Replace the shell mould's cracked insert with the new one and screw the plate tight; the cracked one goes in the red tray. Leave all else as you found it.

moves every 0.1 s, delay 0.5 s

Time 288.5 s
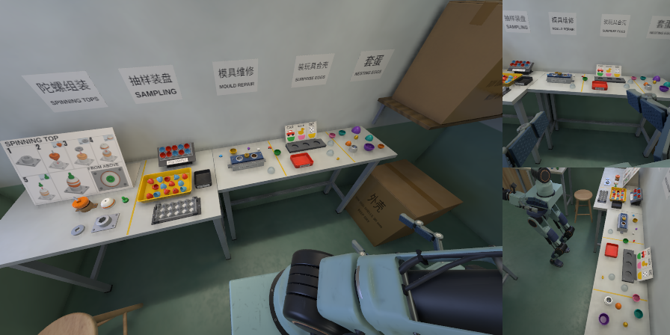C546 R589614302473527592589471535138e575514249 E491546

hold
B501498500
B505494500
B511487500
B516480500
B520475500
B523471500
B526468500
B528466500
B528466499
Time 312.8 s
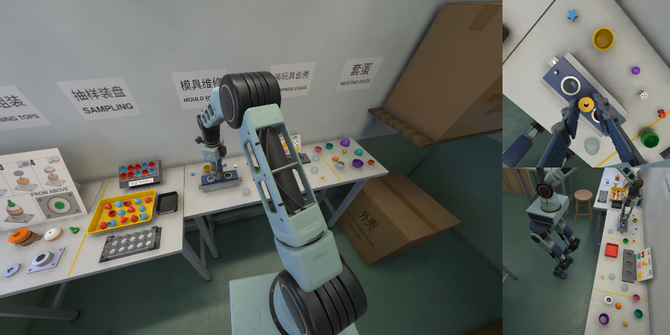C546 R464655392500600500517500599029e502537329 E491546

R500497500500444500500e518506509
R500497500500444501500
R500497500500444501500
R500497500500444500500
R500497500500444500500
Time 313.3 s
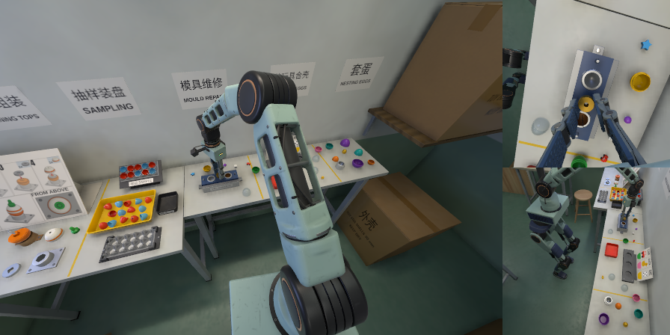C546 R464655392500600500424500565029e510538334 E491546

R500497500500444501500
R500497500500445501500e516509508
R500497500500445500500
R500497500500445500500
R500497500500444500500
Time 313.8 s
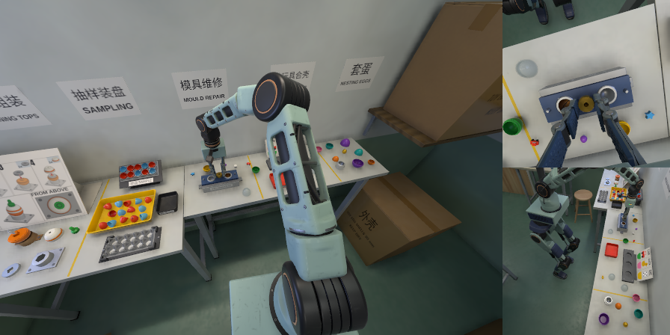C546 R464655392501600500406501466029e518541338 E491546

R500497500500444501500e514511508
R500497500500444501500
R500497500500444500500
R500496500500444500500e510512507
R500496500500444500500e511512506
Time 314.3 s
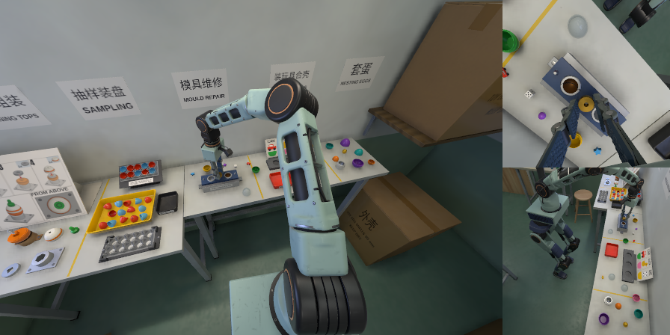C546 R464655392501600500482501402029e525546342 E491546

R500496500500444501500e510512506
R500496500500445501500e509512505
R500496500500451500500e507510504
R500496500500472500500
hold
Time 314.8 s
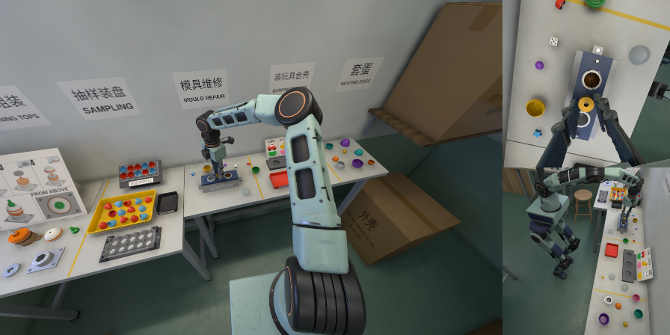C546 R464655392501600500576500435029e531552345 E491546

hold
R500499500500500500500
hold
hold
hold
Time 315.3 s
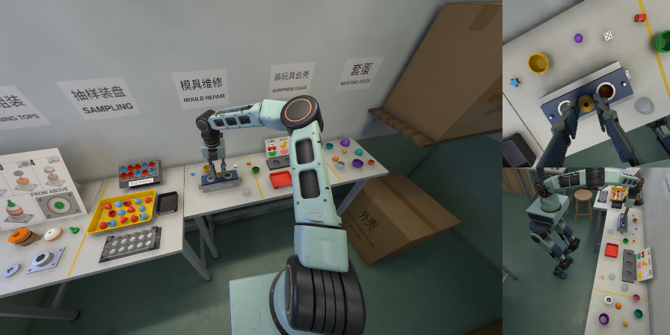C546 R464655392501600500600499506029e535558348 E491546

hold
R500500500500500500500
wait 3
R500500500500501500510
R500500500500501500509
hold
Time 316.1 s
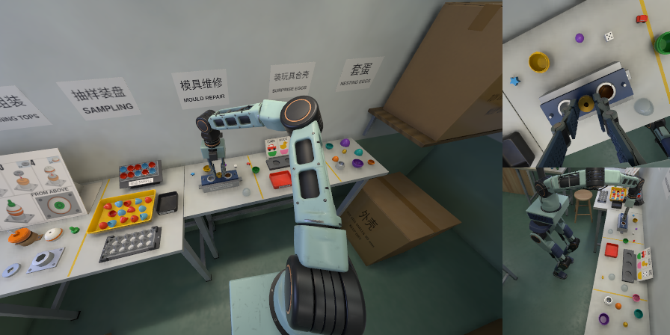C546 R464655392501600500600499508029e535559348 E491546

hold
R500500499500509500500
R500498500500531500500
R500498500500548500500
R500499500500554500500e494488495
R500500499500555500500
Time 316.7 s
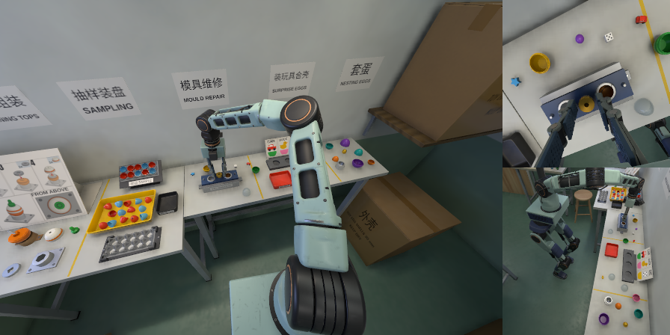C546 R464655392501600500600499507038e535558348 E491546

R500500500500555500500
R500500500500556500500e491490494
R500500500500555500500
R500500500500555500500
R500500499500556500500
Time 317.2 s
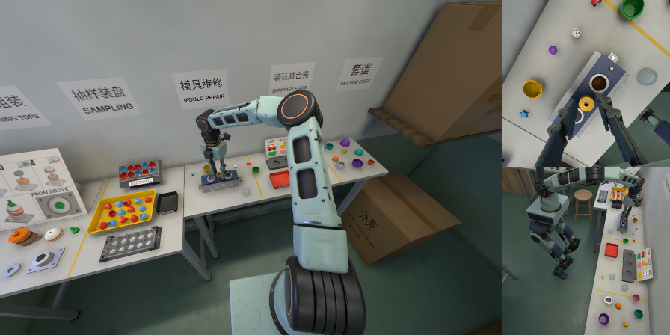C546 R464654392500600500585500448038e533554347 E491546

R500500500499556499500e489491494
R500500500499555500500
R500501500500555500500
R500500500500555499500
R500500500500555500500e488493493
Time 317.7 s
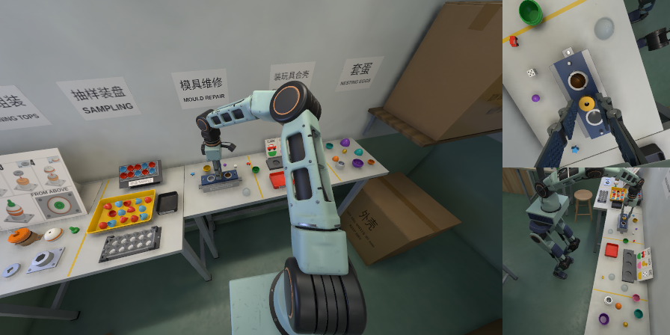C546 R464654392500600500498500400038e527547343 E491546

R500500500500555500500
R501500500500556500500
R500500500500556500500
R500500500500555500500e488495493
R500500499500555500500
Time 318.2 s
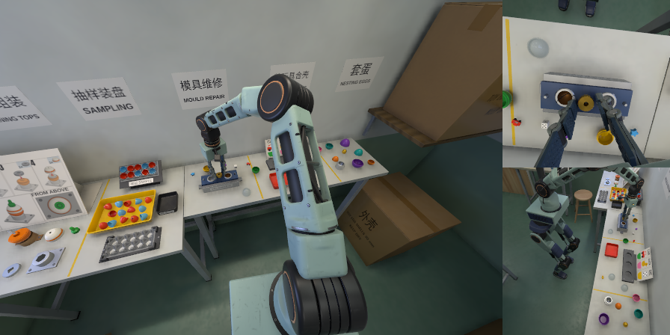C546 R464654392500600500412500452038e520543339 E491546

R500500500500555499500
R500500500500555499500
R500501500500556500500
R500501500500556500500e488497494
R500500500500554500500
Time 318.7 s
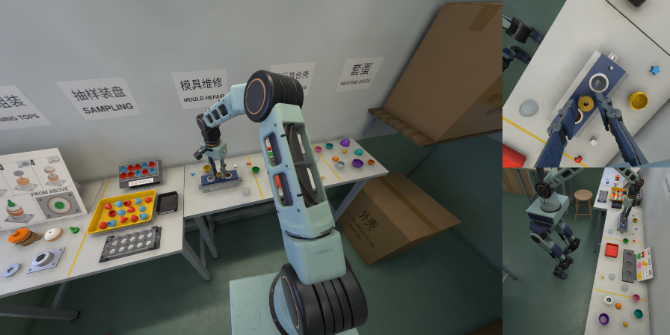C546 R464654392500600500414500552038e513539335 E491546

R500500500500555500500
R500500500500546499500
R500500500500526499500
hold
hold
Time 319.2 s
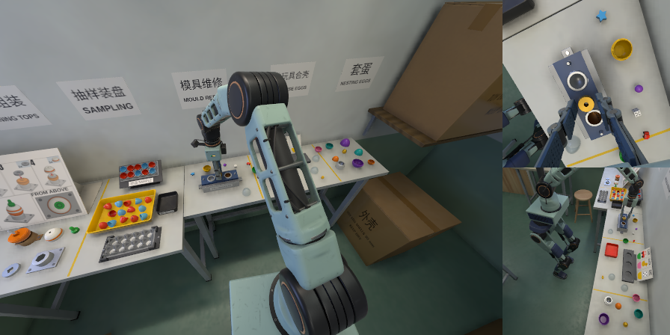C546 R464654392500600500502500600038e505537331 E491546

R500500500500499500483
hold
hold
hold
hold
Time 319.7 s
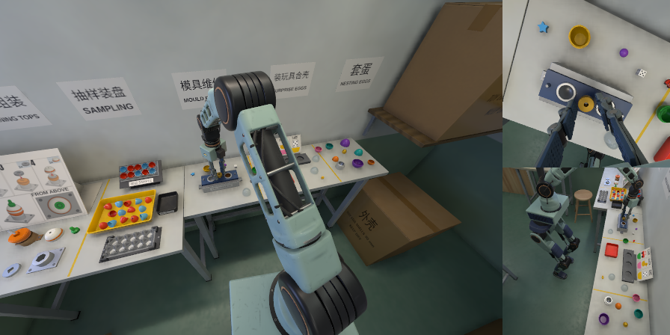C546 R464655392500600500561500579038e499537328 E491546

R500500500500500500491
R500500500500491500500
R500499500500470500500
R500499500500452501500
R500499500500446501500e518501509
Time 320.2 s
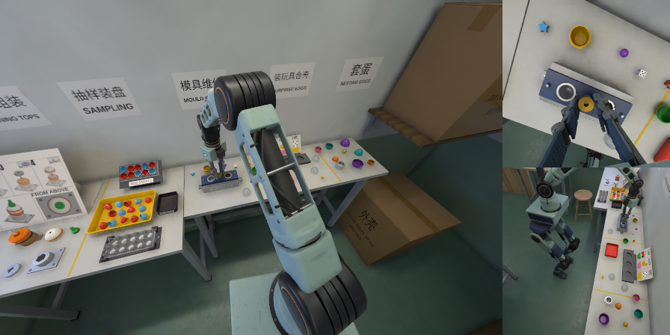C546 R464655392500600500561500579029e499537328 E491546

R500498500500445501500
R500498500500445501500
R500498500500445500500
R500497500500444500500e517504509
R500497500500444501500
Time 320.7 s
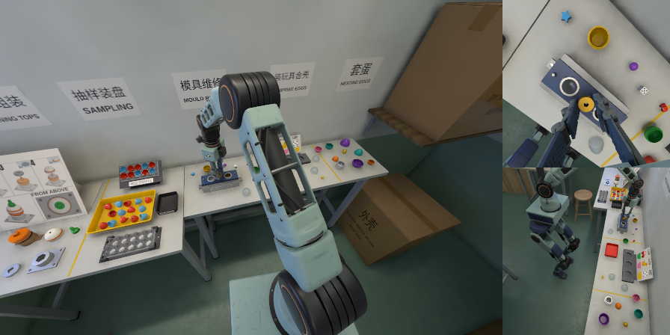C546 R464655392500600500525500597029e502537330 E491546

R500497500499445501500
R500497500500445500500
R500497500500445501500
R500497500500444501500
R500497500500445500500e516509508
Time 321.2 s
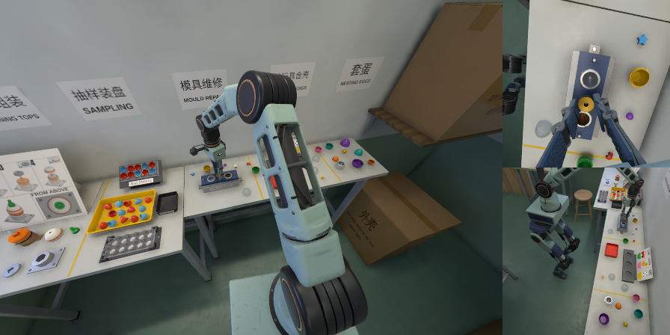C546 R464655392501600501429500570029e511538334 E491546

R500497500500445500500
R500497500500445501500
R500497500500444501500
R500497500500445500500
R500497500500445500500e513511508
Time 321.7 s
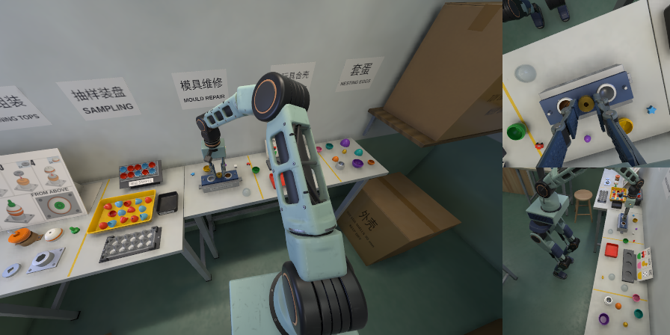C546 R464655392500600500403500474029e518541338 E491546

R500497500500444500500
R500497500500445501500
R500496500500445501500
R500496501500444500500e511512506
R500496501500444500500e510513506
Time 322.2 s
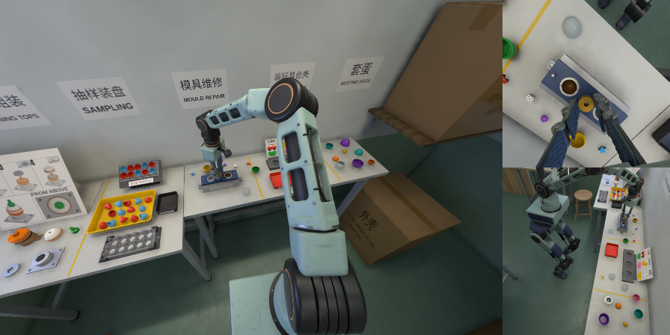C546 R464654392500600500474500404029e525546342 E491546

R500496501500445501500e509511505
R500496501501444501500e509511505
R500496501501453500500e507509504
R500496501501474500500
hold
